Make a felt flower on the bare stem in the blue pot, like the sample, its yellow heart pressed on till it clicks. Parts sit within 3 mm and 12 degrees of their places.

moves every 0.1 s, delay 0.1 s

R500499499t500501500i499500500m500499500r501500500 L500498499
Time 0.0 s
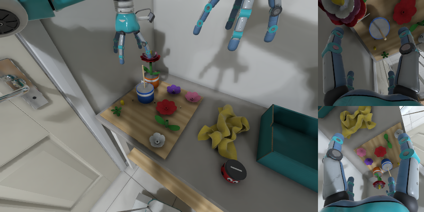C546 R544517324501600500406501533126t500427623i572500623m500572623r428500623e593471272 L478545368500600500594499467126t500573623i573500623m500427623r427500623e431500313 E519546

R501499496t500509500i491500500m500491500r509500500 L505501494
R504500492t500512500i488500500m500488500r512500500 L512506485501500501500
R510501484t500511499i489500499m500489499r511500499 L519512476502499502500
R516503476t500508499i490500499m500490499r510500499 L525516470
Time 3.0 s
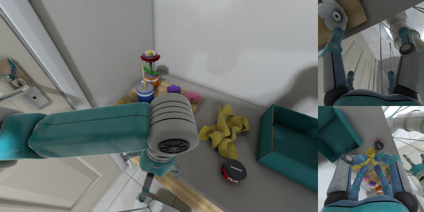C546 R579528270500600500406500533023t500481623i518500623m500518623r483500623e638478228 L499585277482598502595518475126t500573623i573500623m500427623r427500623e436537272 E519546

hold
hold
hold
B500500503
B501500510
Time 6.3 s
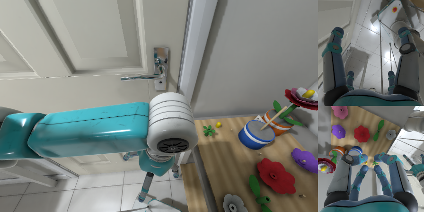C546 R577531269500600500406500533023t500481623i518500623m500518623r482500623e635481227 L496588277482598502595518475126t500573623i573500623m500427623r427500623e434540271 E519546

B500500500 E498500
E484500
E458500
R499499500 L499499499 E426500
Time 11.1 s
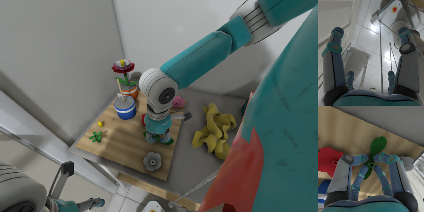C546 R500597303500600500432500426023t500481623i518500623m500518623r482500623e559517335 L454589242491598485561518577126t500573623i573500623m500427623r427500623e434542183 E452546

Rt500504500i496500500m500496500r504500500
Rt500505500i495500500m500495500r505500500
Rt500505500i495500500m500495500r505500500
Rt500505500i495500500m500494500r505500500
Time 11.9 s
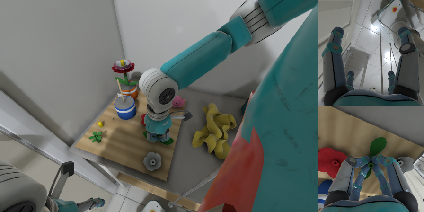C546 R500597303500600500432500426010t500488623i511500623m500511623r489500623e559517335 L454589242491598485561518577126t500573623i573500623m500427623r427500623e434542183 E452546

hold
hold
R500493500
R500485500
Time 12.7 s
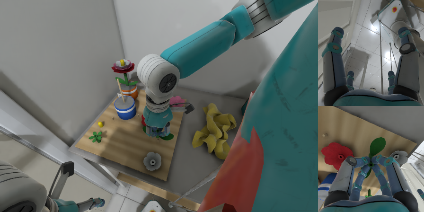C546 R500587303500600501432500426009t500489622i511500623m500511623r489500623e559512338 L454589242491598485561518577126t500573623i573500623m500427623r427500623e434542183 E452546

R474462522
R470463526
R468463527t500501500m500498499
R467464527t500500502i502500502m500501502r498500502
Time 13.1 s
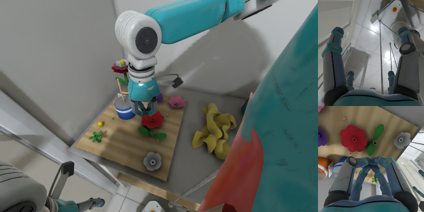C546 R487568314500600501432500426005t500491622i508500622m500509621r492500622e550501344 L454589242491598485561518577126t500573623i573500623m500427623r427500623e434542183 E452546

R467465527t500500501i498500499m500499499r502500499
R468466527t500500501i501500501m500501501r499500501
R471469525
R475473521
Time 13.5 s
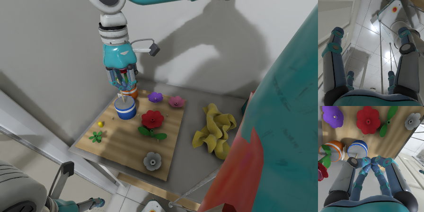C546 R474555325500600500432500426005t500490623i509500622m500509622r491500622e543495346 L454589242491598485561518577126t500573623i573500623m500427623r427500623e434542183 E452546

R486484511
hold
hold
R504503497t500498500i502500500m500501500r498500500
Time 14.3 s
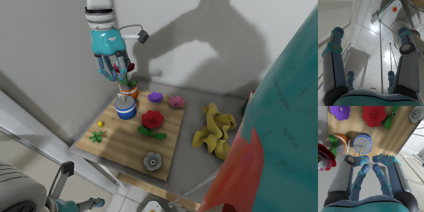C546 R471554326500600500432500426020t500483623i516500623m500516623r484500623e542495345 L454589242491598485561518577126t500573623i573500623m500427623r427500623e434542183 E452546

R527536475
R528538474
R527537475
R524534477
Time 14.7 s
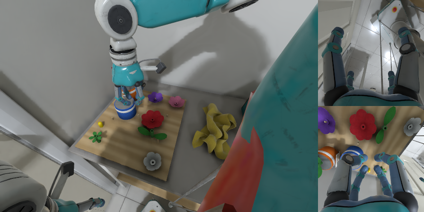C546 R482569317500600501432501426023t500482623i518500623m500518623r482500623e548502343 L454589242491598485561518577126t500573623i573500623m500427623r427500623e434542183 E452546

R521529480
R515520486
R509511491
R505505495
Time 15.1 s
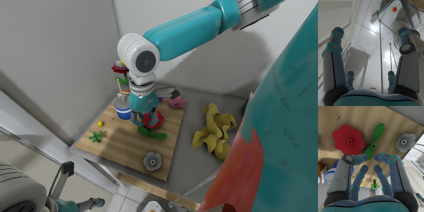C546 R490582309500600501432500426023t500482623i518500623m500518623r482500623e553510339 L454589242491598485561518577126t500573623i573500623m500427623r427500623e434542183 E452546

hold
hold
hold
hold
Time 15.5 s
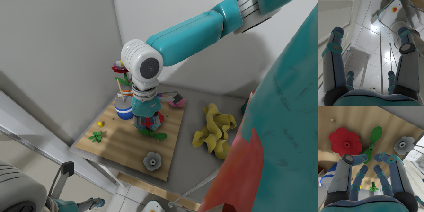C546 R492583308500600500432500426023t500482623i518500623m500518623r482500623e554511339 L454589242491598485561518577126t500573623i573500623m500427623r427500623e434542183 E452546

hold
R500499501
hold
hold
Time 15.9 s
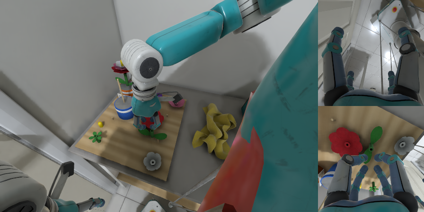C546 R492583308500600500432500426023t500482623i518500623m500518623r482500623e554511339 L454589242491598485561518577126t500573623i573500623m500427623r427500623e434542183 E452546

hold
R502502500
R504506500
R506512500
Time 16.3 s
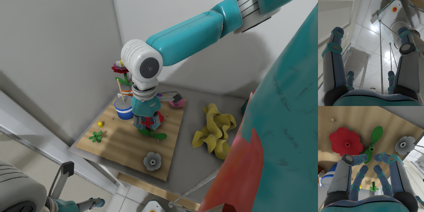C546 R492584308500600500432500426023t500482623i518500623m500518623r482500623e554511339 L454589242491598485561518577126t500573623i573500623m500427623r427500623e434542183 E452546

R507518500
R506521499
R503520499
R501515499
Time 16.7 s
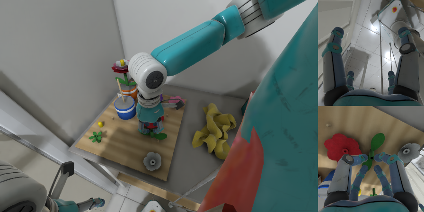C546 R494593308500600500432501426023t500482623i518500623m500518623r482500623e556515336 L454589242491598485561518577126t500573623i573500623m500427623r427500623e434542183 E452546

R500509500
R500504500
hold
hold
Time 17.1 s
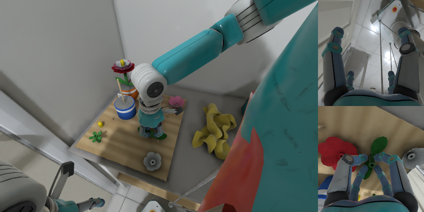C546 R494597308500600500432501426023t500482623i518500623m500518623r482500623e555516335 L454589242491598485561518577126t500573623i573500623m500427623r427500623e434542183 E452546

Rt500505500i496500500m500496500r504500500
Ri495500500r505500500
Rt500505500i495500500m500495500r505500500
Rt500505500i495500500m500495500r505500500
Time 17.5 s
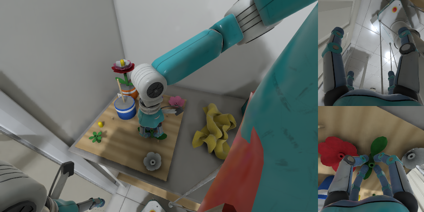C546 R494597308500600500432500426017t500485623i516500623m500516623r484500623e555516335 L454589242491598485561518577126t500573623i573500623m500427623r427500623e434542183 E452546

Ri495500500m500495500r505500500
Rt500504498i494500498m500495498r506500498
Ri495500497m500495497r505500497
Rt500503498
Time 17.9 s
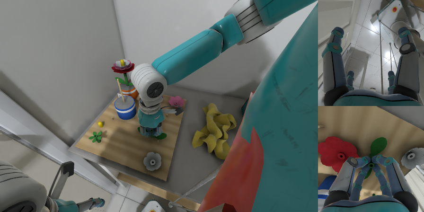C546 R494597308500600500432500426009t500489623i512500624m500512624r489500623e555516335 L454589242491598485561518577126t500573623i573500623m500427623r427500623e434542183 E452546

Rr503500498
hold
hold
R501493500
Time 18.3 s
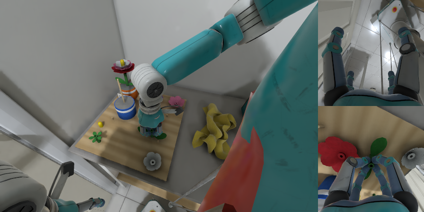C546 R494597308500600500432500426009t500489623i511500623m500511623r489500623e555516335 L454589242491598485561518577126t500573623i573500623m500427623r427500623e434542183 E452546

R501486500
R500475500
R499465501
R496459503
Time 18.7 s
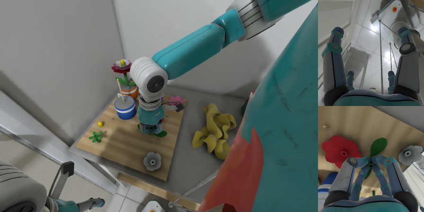C546 R494591308500600501432500426009t500489623i511500623m500511622r489500623e556513337 L454589242491598485561518577126t500573623i573500623m500427623r427500623e434542183 E452546

R492458507
R483458514
R476460520
R472463524
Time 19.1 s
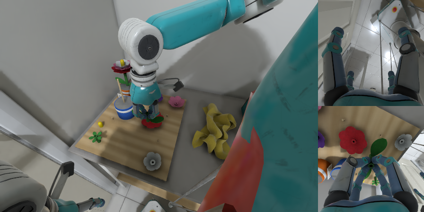C546 R489571313500600501432500426008t500489623i511500623m500511622r489500623e552503343 L454589242491598485561518577126t500573623i573500623m500427623r427500623e434542183 E452546

R470466526
R469467525
R469468524
R473471522
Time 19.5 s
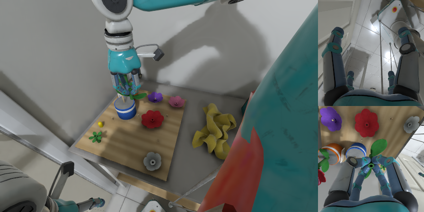C546 R477558323500600500432500427008t500489623i511500623m500511622r489500622e545496345 L454589242491598485561518577126t500573623i573500623m500427623r427500623e434542183 E452546

R477475519
R485482513
R491489508
R496495504
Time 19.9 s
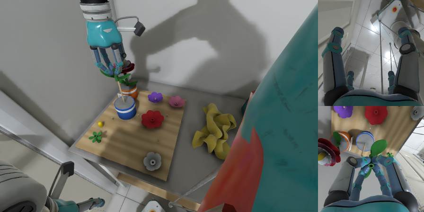C546 R467547331500600500432500426008t500489623i511500623m500511622r489500622e537491346 L454589242491598485561518577126t500573623i573500623m500427623r427500623e434542183 E452546

R499497501500500501500
hold
hold
hold
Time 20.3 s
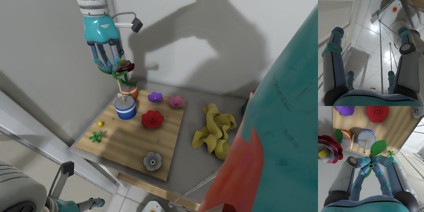C546 R466546333500600500432500427008t500490623i511500622m500511622r489500622e537490346 L454589242491598485561518577126t500573623i573500623m500427623r427500623e434542183 E452546

hold
R501501503
R501502507501500500500
R501504510502500500500
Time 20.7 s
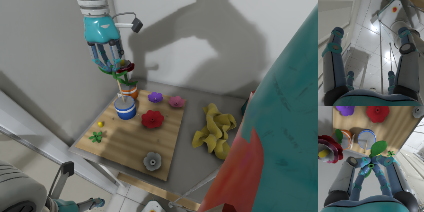C546 R466547333499600500432500427008t500490623i511500622m500511622r489500622e537490346 L454589242491598485561518577126t500573623i573500623m500427623r427500623e434542183 E452546

R501506511
R501506507501500501500
R500505502
R500504499
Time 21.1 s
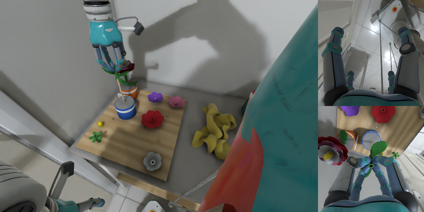C546 R466549337499600502432501427008t500490623i511500622m500511622r489500622e538491346 L454589242491598485561518577126t500573623i573500623m500427623r427500623e434542183 E452546

R499503499
R500503499
R501504499
R501505499
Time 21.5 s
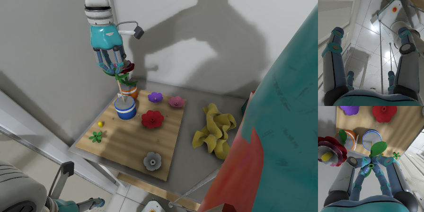C546 R465551337499600502432501427008t500490623i511500622m500511622r489500622e537492346 L454589242491598485561518577126t500573623i573500623m500427623r427500623e434542183 E452546

R500504499
hold
hold
R501499500
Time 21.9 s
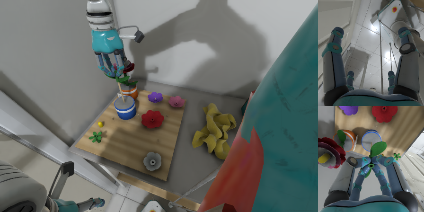C546 R465554337499600502432501427008t500490623i511500622m500511622r489500622e537493345 L454589242491598485561518577126t500573623i573500623m500427623r427500623e434542183 E452546

hold
hold
hold
R500503499
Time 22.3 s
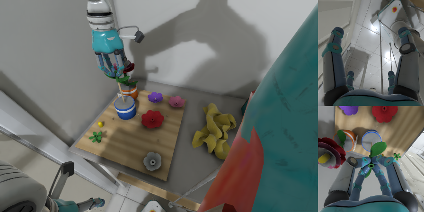C546 R465554337499600502432501427008t500490623i511500622m500511622r489500622e537493345 L454589242491598485561518577126t500573623i573500623m500427623r427500623e434542183 E452546

R500508499
R501516499
R501524500
R501532500
